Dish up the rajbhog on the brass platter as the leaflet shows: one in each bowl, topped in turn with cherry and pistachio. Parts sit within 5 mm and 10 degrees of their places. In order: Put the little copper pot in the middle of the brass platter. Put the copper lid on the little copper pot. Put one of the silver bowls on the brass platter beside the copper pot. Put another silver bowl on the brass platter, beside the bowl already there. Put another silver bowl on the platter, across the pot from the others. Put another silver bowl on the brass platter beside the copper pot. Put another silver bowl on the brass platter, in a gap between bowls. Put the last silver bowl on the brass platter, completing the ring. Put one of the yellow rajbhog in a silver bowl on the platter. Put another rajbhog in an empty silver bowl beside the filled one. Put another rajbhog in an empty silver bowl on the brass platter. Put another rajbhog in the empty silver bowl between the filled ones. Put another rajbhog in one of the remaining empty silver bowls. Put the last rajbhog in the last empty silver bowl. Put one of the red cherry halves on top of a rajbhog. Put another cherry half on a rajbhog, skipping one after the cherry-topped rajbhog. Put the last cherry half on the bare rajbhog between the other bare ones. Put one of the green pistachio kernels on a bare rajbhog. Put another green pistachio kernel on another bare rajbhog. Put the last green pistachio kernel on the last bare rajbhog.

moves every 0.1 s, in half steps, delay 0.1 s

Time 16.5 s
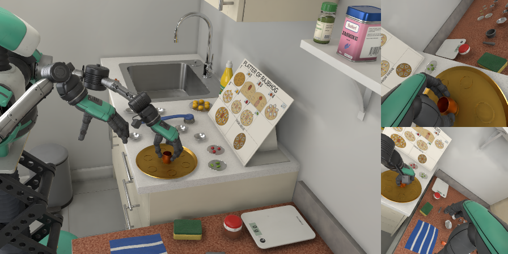C530 R446644478500600500599500515096t515488623i521606624m504606625r487607622l472604602e374637417 L490698538501600500402500519032t515478624i524432625m506430625r490459559l478459554e413656610

Lt500501500i500499500m500499500
L498496501t500501500i500498500m500498500
L498484501t499502500i500497500m500497500
L498472501t500503500i500497500m500497500
L495468510t500505500i500492500m500494500r500500502l500500502
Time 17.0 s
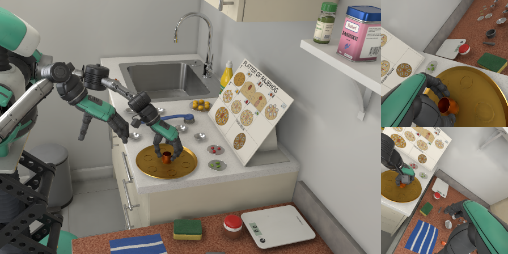C530 R446644478500600500599500515096t515488623i521606624m504606625r487607622l472604602e374637417 L490697538501600500402501519037t515481624i524429626m506428625r490459559l478459554e413655610

L488470524t500503500r500500503
L478478552m500496500r500500503
L467488579l500500502
L458498598499500502500i499499500r500500502e464504598
L452502606r500500502e455502601
